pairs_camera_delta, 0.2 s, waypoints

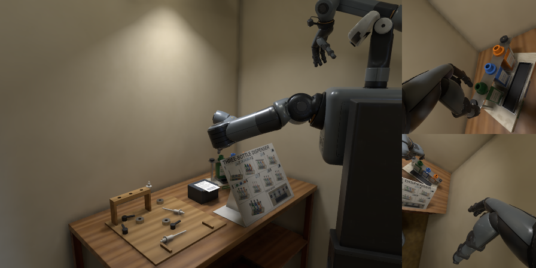R 540 -322 1210, 36 93 3, -11 1 99, 96, tips 17 -13 122, 29 106 123, 6 107 125, -18 107 121. L 103 82 1544, -14 95 28, -14 26 -95, 31, tips 17 -11 124, 26 -73 125, 6 -44 75, -13 -40 66. Base. Camera 653, -1 -97 -23

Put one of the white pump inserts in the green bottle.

R: position x=+0 y=+0 z=+0 rotation rx=+0.1 ry=+0.0 rz=+0.0 thumb thumb_x=+0 thumb_y=+0 thumb_z=+0 index index_x=+0 index_y=+0 index_z=+0 middle middle_x=+0 middle_y=+0 middle_z=+0 ring ring_x=+0 ring_y=+0 ring_z=+0 | L: position x=-29 y=+17 z=-22 rotation rx=+1.5 ry=+7.8 rz=+4.0 grip=-13 thumb thumb_x=+0 thumb_y=-9 thumb_z=+0 index index_x=+0 index_y=+10 index_z=+0 middle middle_x=+0 middle_y=+0 middle_z=+0 ring ring_x=+0 ring_y=+0 ring_z=+0 | base forward=+0 left=+0 turn_left=+0.0
